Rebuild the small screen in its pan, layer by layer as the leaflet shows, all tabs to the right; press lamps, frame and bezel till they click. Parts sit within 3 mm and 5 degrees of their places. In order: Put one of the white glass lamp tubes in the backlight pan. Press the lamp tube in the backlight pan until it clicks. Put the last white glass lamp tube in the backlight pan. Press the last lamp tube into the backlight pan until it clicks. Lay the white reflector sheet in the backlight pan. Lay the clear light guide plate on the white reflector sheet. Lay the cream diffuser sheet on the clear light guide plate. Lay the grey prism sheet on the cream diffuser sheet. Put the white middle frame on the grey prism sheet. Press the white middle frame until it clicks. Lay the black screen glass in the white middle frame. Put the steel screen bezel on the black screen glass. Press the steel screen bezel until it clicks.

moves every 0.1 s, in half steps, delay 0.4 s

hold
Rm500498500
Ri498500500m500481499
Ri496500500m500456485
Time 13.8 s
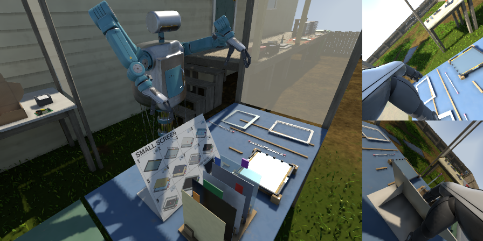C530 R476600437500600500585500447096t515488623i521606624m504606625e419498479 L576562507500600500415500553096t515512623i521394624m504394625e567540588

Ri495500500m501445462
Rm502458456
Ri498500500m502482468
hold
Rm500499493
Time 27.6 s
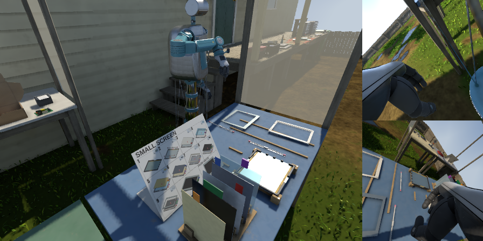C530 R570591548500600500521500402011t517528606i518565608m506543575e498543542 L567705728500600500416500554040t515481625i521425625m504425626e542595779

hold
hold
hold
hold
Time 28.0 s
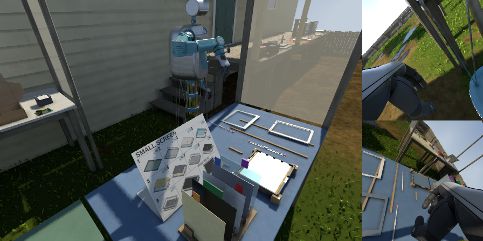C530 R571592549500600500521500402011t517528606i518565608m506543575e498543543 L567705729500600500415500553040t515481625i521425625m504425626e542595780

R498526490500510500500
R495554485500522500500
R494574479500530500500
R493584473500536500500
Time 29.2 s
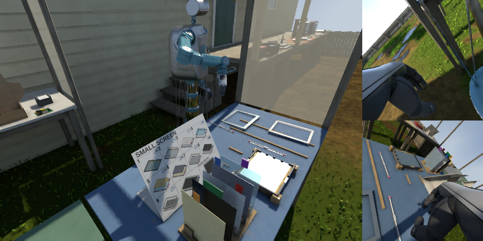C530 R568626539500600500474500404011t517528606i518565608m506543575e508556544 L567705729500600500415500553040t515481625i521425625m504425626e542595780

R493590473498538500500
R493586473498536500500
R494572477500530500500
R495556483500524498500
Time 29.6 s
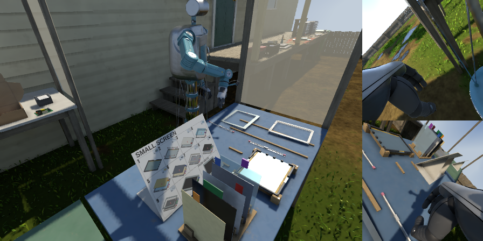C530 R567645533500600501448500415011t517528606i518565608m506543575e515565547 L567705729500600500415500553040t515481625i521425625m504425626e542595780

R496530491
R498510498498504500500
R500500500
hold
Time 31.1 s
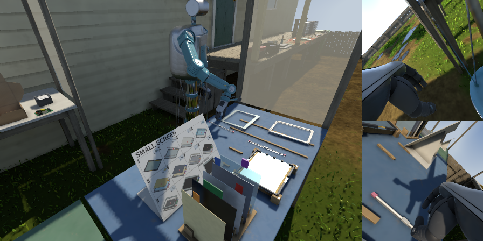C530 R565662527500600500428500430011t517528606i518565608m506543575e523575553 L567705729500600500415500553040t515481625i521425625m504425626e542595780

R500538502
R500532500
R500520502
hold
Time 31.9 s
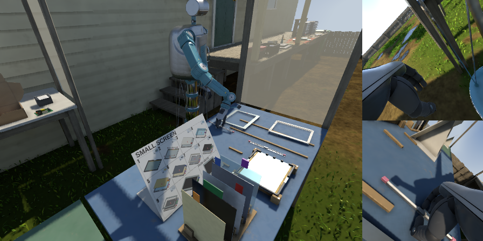C530 R567677528501600500428500430011t517528606i518565608m506543575e531583561 L567705729500600500415500553040t515481625i521425625m504425626e542595780

Rt500505500i500495500
hold
Ri500495500
Ri501494500
Rt500501500
Rt500502500i501494499
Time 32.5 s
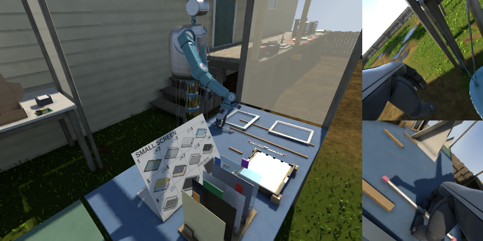C530 R567677528501600500428500430007t517531606i518562608m506543575e531583561 L567705729500600500415500553040t515481625i521425625m504425626e542595780

Rt500503500i500494499
Rt500503500
Rt500500499i500499499m500500499
Rt501502498i501497498m500500498
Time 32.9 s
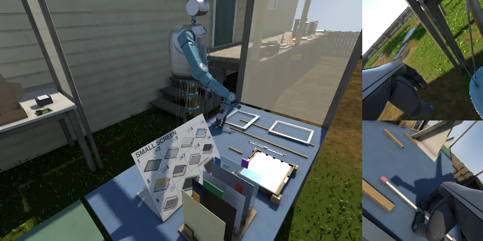C530 R567677528501600500428500430001t517534606i519556608m506543575e531583561 L567705729500600500415500553040t515481625i521425625m504425626e542595780

Rt501504497i501495496m500500497
Rm500500497
R500496500t500506498i501494497m500500497
R500488500m500500497
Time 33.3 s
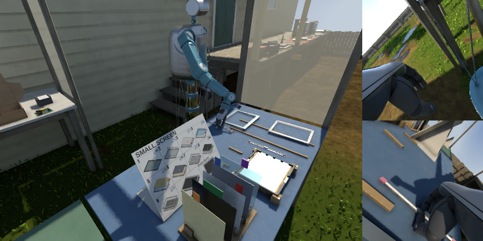C530 R567677528501600500428500430000t517534606i519555608m506543574e531583561 L567705729500600500415500553040t515481625i521425625m504425626e542595780

R500478500m500500497
R500472500m500500497
R500460498
R500444500m500500497
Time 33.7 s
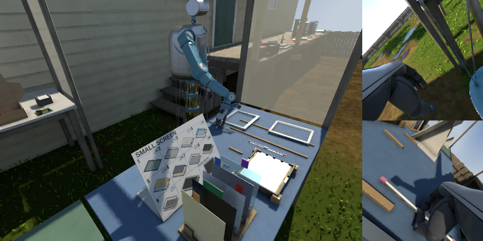C530 R567676528500600500428500430000t518535606i519554608m506543570e530583560 L567705729500600500415500553040t515481625i521425625m504425626e542595780

R500424500
R500406500m500500497
R502392500
R500390500e476446470
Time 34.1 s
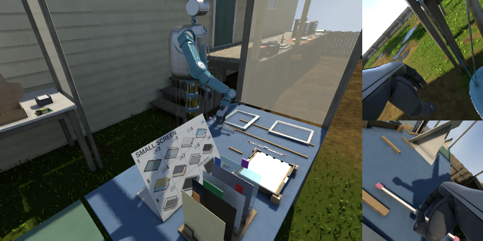C530 R567667528501600500428500430000t517535606i519554608m506544567e526578556 L567705729500600500415500553040t515481625i521425625m504425626e542595780

R500388500m500501499e477444474
R500388500
R500398500
R500418500
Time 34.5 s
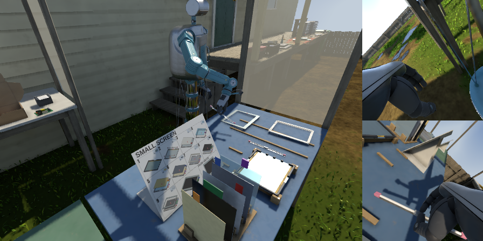C530 R567646528501600499428500430000t517535606i519554608m506544564e519568549 L567705729500600500415500553040t515481625i521425625m504425626e542595780

R502446500
R502474498
R500494500
hold
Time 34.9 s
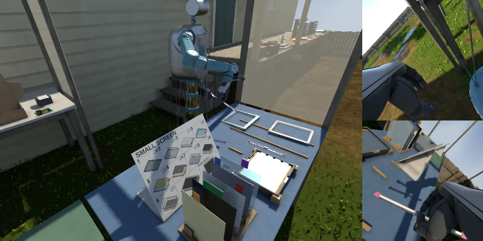C530 R567624528501600499428500430000t517535606i519554608m506544563e515559545 L567705729500600500415500553040t515481625i521425625m504425626e542595780

hold
hold
hold
R500502500
hold
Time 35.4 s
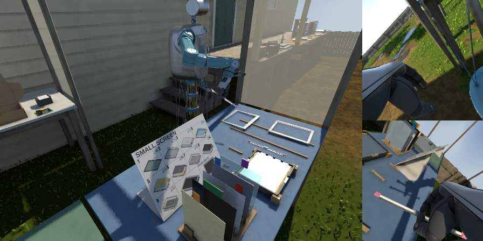C530 R567621528501600500428500430000t517535606i519554608m506544563e515558545 L567705729500600500415500553040t515481625i521425625m504425626e542595780

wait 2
B500497503
B499490511
B498479522
B497469533
B496459542
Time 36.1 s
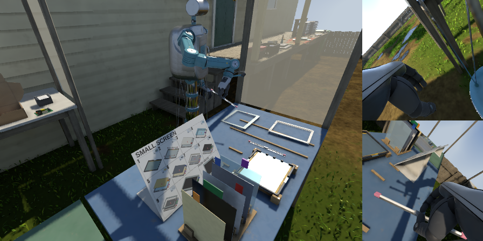C530 R567621528501600500428500430000t517535606i519554608m506544563e515558544 L567705729500600500415500553040t515481625i521425625m504425626e542595780

B496451551
B496445558
B496440564
B496437567
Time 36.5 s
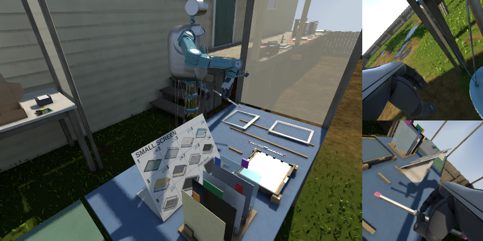C530 R576621521501600500436500424000t517535606i519554608m506544563e522558532 L556705721500600500411500545040t515481625i521425625m504425626e527595769

B496436568
B496437567
B496439564
B497443560
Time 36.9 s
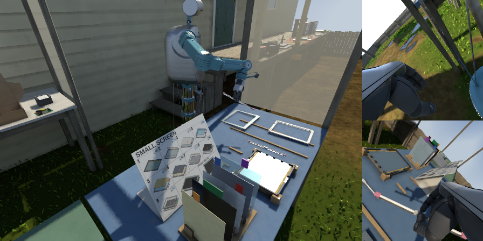C530 R592621511501600500449500414000t517535606i519554608m506544563e541558510 L539705704500600500404500529040t515481625i521425625m504425626e498595743

B497450554
B497458545
B497466536
R499498504 B497476526
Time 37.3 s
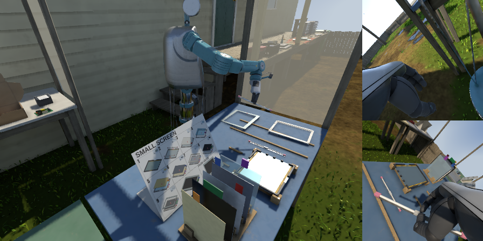C530 R615621502501600500468500405000t517535606i519554608m506544563e564558491 L523705680500600500400500509040t515481625i521425625m504425626e476595711

B498487515
hold
hold
hold
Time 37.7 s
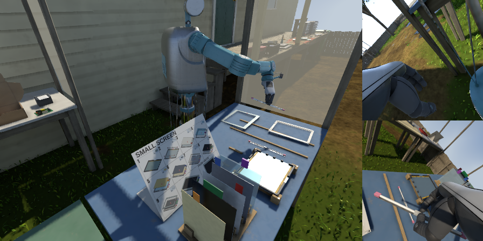C530 R630621499500600500481500402000t517535606i519554608m506544563e579558483 L515705664500600500400500495040t515481625i521425625m504425626e465595691

hold
hold
hold
hold
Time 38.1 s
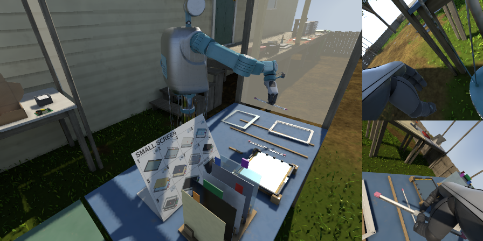C530 R632621500501600500483500402000t517535606i519554608m506544563e580558483 L515705663500600500400500494040t515481625i521425625m504425626e465595690

hold
R500506500 L500504500
R500516500e496526501 L500514500e490514490
R500528500e494548501 L500528498e485528486
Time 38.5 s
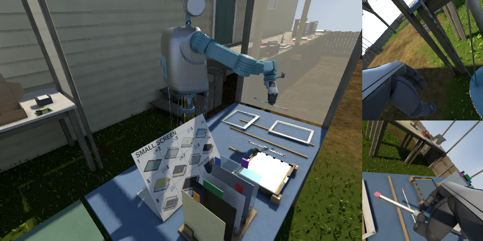C530 R632621500501600500483500402000t517535606i519554608m506544563e580558482 L515705662500600500400500494040t515481625i521425625m504425626e465595689

R500538500e496558501 L498540498e487538486
R500546500e496560503 L500548500e493544483
R500554500e496562503 L498552500e497548482
R500550500e498556502 L500548500e498544488
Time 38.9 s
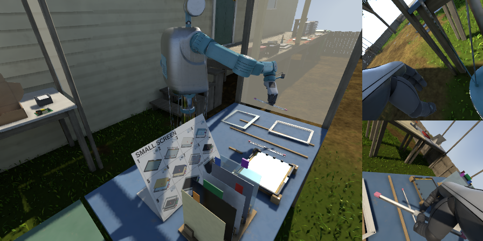C530 R632624500500600500483500402000t517535606i519554608m506544563e579563483 L514707662500600500400500494040t515481625i521425625m504425626e463598688

R500544500e500550500 L500542500e497540492
R500540500e500550500 L500542500e497540494
R500542500e500552500 L500542500e499542496
R500544500e500552500 L500542500e499540496
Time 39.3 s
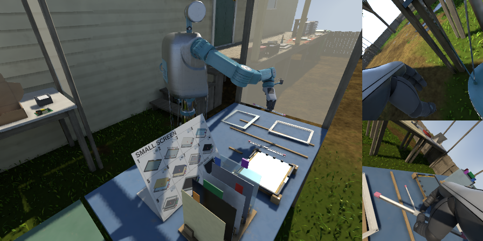C530 R632634500500600500483500402000t517535606i519554608m506544563e578575483 L514717662500600500400500494040t515481625i521425625m504425626e462608684

R500542500e500548500 L500542500e499540496
R500542500e502546500 L500542500e501540496
R500542500e504542499 L500542500e502540498
R500542500e504542499 L500542500e502540498
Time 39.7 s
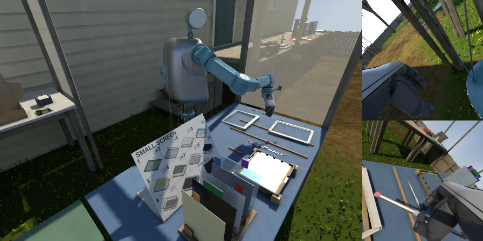C530 R632643500501600500483500402000t517535606i519554608m506544563e578586483 L514726662500600500400500494040t515481625i521425625m504425626e462617683

R500540500t502506497e504542497 L500542500e502540500
R500540500e504540497 L500542500e502540500
R500542500e504540497 L500542500e504540499
R500538500e504538497 L500538500e502538502
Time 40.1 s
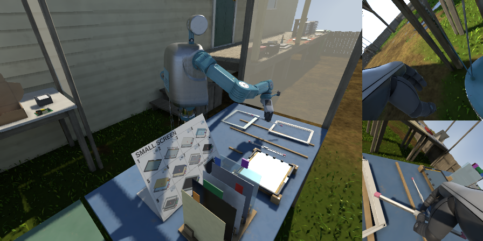C530 R632653500501600500483500402000t517535606i519554608m506544563e578596482 L514736662500600500400500494040t515481625i521425625m504425626e463625682

R500528500e503534495 L502528502e497532507
R500514500e501522496 L502516502e497518505
hold
hold
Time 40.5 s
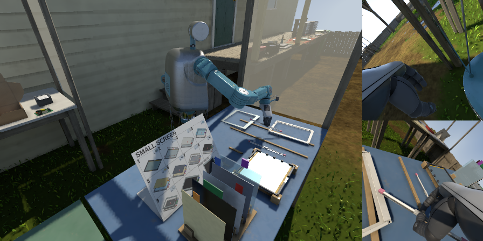C530 R632661500501600500483500402000t518535606i519554608m506544563e579604482 L514745662500600500400500494040t515481625i521425625m504425626e463634682

hold
hold
hold
R499490484500490500500
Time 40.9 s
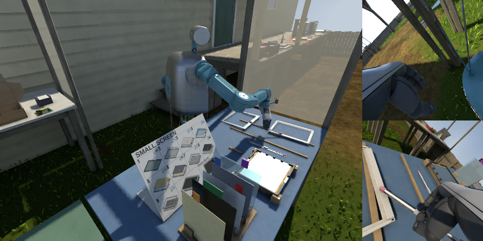C530 R632664500501600500483500402000t518535606i519554608m506544563e579607481 L515747662500600500400500494040t515481625i521425625m504425626e463636683

R498478466500480500500
R493470438500474498500
R489466417502470498500
R487468403502472500500
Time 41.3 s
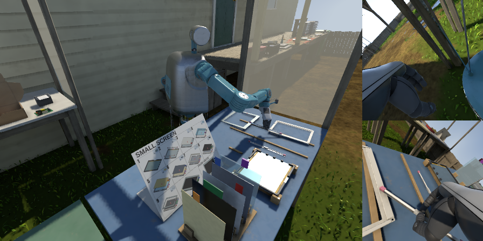C530 R632664500501600500484500401000t518535607i519554608m506544563e579606480 L515747662500600500400500494040t515481625i521425625m504425626e463636683

R484472401500474500500
R484476399500478498500
R484478399502480498500
R482480398502480498500
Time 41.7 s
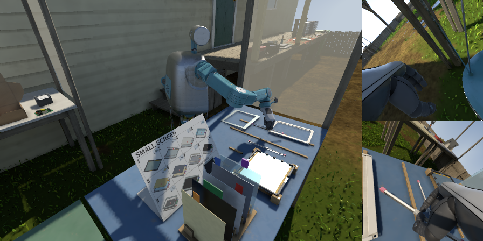C530 R630657485502600501503501400000t519535606i519554608m506544563e568588471 L515747662500600500400500494040t515481625i521425625m504425626e463636683

R482484398500480498500e462438503
R482488398500480498500
R482490398500480498500t499506496
R482492398500480500500
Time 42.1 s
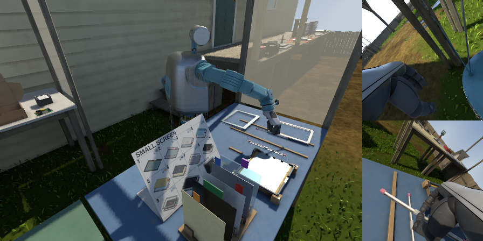C530 R627653464502600501520501402000t519535606i519554608m506544563e559566469 L515747662500600500400500494040t515481625i521425625m504425626e463636683

R482494398502480500500
R480500398502480498500
R478504400500480498500
R479508406500478498500
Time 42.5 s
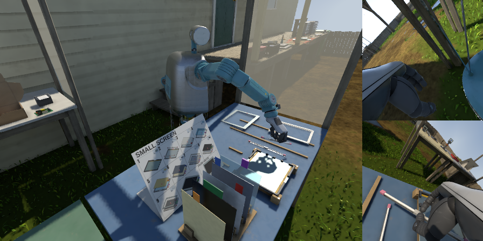C530 R623650441502600502534501406000t518535606i519554608m506544563e554558470 L514747662500600500400500494040t515481625i521425625m504425626e463636683

R480512410498478498500
R482518422498478498500
R484528436500478498500
R484536446500476500500
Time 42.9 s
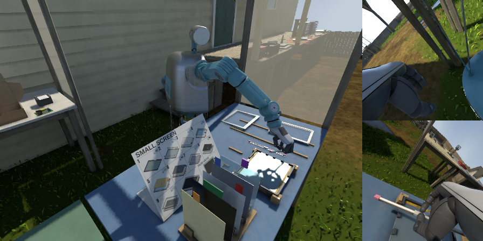C530 R618650420503600503548502412000t518535606i519554608m506544563e553561469 L514747662500600500400500494040t515481625i521425625m504425626e463636683

R486540458498476500500
R489542474498478498500
R496530487498484498500
hold
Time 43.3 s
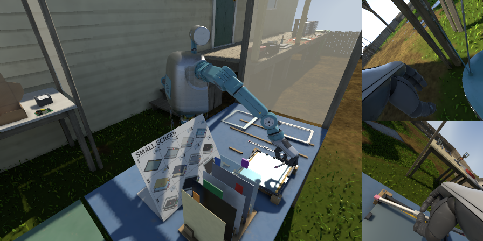C530 R614655404504600504561501421000t517535606i519554608m506544563e553575466 L514747662500600500400500494040t515481625i521425625m504425626e463636683

hold
R498502500
R500502500
hold
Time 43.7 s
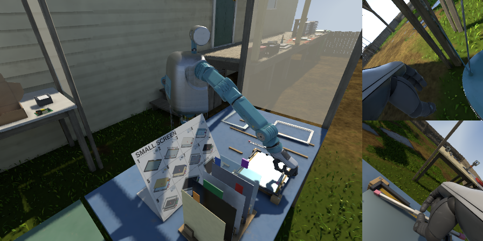C530 R613662399504600504571500430000t517535606i519554608m506544563e556583467 L515747662500600500400500494040t515481625i521425625m504425626e463636683

hold
hold
Re492510499
hold
Re490512500
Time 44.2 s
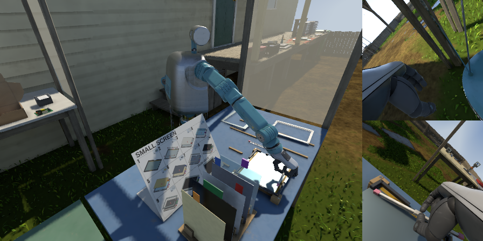C530 R613662399504600503571500430000t517535606i519554608m506544563e556584467 L514748662500600500400500494040t515481625i521425625m504425626e463636683

hold
Re486514501
hold
Re486518501
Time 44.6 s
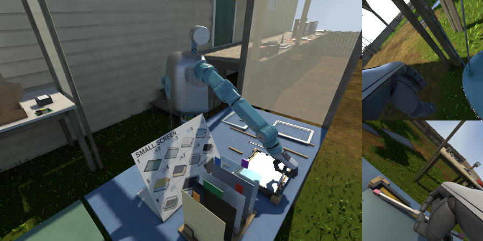C530 R613662399504600503571500430000t517535606i519554608m506544563e554585466 L515748662500600500400500494040t515481625i521425625m504425626e463636683

hold
Re490518500
Re490520500
Re490526500
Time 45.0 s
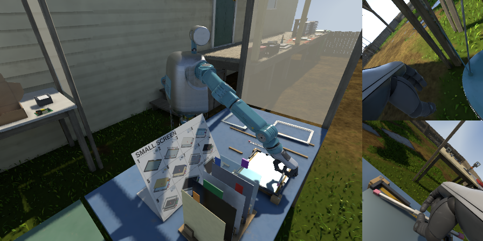C530 R613662399504600503571500430000t517535606i519554608m506544563e552588466 L514747662500600500400500494040t515481625i521425625m504425626e463636683

Re490526502
Re491528504
hold
R500500500500498500500e497524505
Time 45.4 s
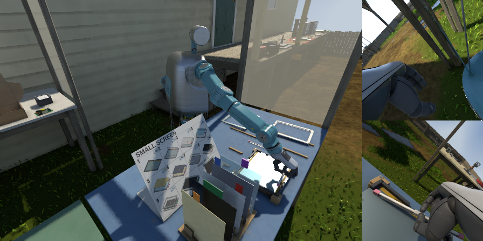C530 R613662399504600503571500430000t517535606i519554608m506544563e550592466 L514748662500600500400500494040t515481625i521425625m504425626e463636683

Re497532507
Re499532508
Re501528508
R502502502504504497500
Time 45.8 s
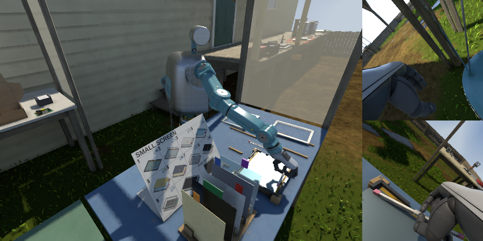C530 R613662399504600503572500430000t517535606i519554608m506544563e548597467 L515748662500600500400500494040t515481625i521425625m504425626e463636683

R507504505507508495500
R507506505511510492500
R509508504513510492500
R509512506509508492500
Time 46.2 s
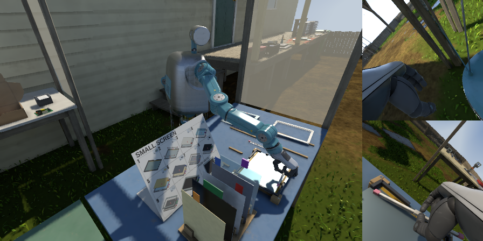C530 R613662399505600505571500430000t517535606i519554608m506544563e548603468 L514748662500600500400500494040t515481625i521425625m504425626e463636683

R507514505505504495500
R502512502
R497506496
R497506494496500503500
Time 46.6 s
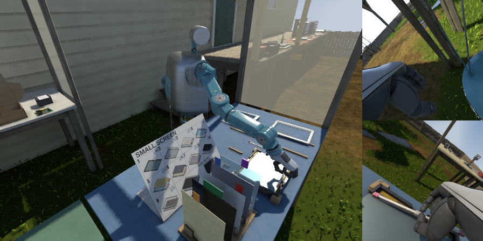C530 R615664400510599511566502425000t516535606i519554608m506544563e550604469 L514747662500600500400500494040t515481625i521425625m504425626e463636683

R498510498491500508500
R506510499491500508500t502505498
R509508494495500505500
R509500492
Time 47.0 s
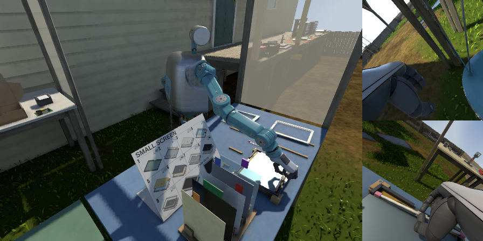C530 R614666400511599512566502425000t516535606i519554608m506544563e552605469 L514748662500600500400500494040t515481625i521425625m504425626e463636683

hold
R498502500t500503499i500497499
Rt499500500i500501500
Rt500499500
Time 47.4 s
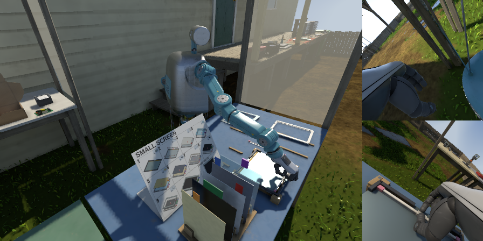C530 R616668399507599508566501425000t517535606i519554608m506544563e555604470 L515748662500600500400500494040t515481625i521425625m504425626e463636683

R500500500t500498500i500502500
Rt500496500i499505500m500500502
Rt500496500i499507499m500499506
Rt500498500m500498507
Ri500503500m500499507
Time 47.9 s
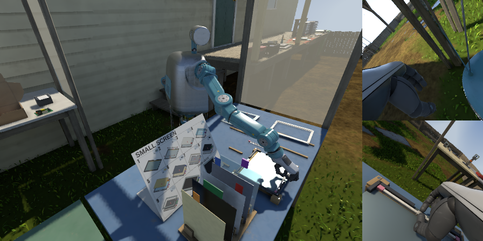C530 R615668399507599508566501425000t517534606i519555608m506544563e555605470 L514748662500600500400500494040t515481625i521425625m504425626e463636683

R496496499m500500505
R489488498m500501504
R489488498t500505500i500495500
R494494499
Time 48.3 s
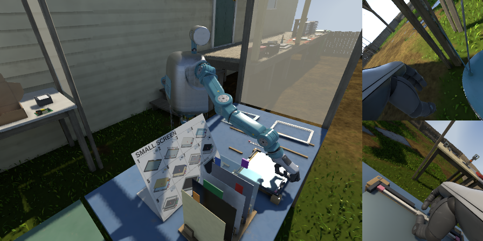C530 R616668399507599508566501425006t517531606i518562607m506543570e555604470 L514748662500600500400500494040t515481625i521425625m504425626e463636683

Ri500495500
Ri501495500
Ri501495500
Rt501501500i501495499
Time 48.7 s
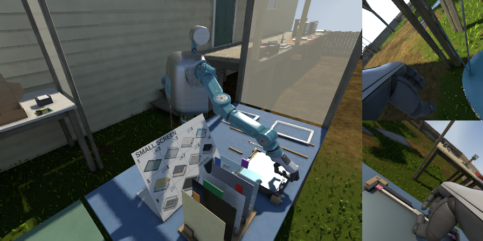C530 R614666399507599507566501425002t517534606i518559608m507543574e552604469 L514748662500600500400500494040t515481625i521425625m504425626e463636683

Rt500502500
Rt500503500i500498500
R500504500t500504500
R500512500t500504500
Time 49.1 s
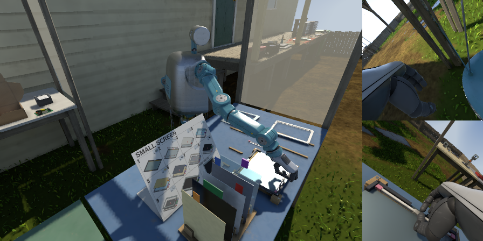C530 R614666399507599508566501425000t517537606i519553608m507544574e552604469 L514748662500600500400500494040t515481625i521425625m504425626e463636683

R500514500t500504500
Rt500501499i500497499m500500499
Rt501502498i501496498m500500498
Rt501504497i501494497m500500497
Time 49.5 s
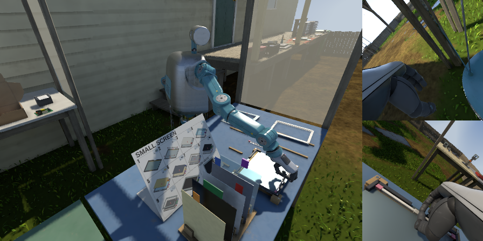C530 R614667399507599508566501425000t517540607i519552608m507544574e552604469 L514748662500600500400500494040t515481625i521425625m504425626e463636683

Rt501505497i501494497m500500497
Rm500500497
Rm500500497
R500498500498498502500m500500497
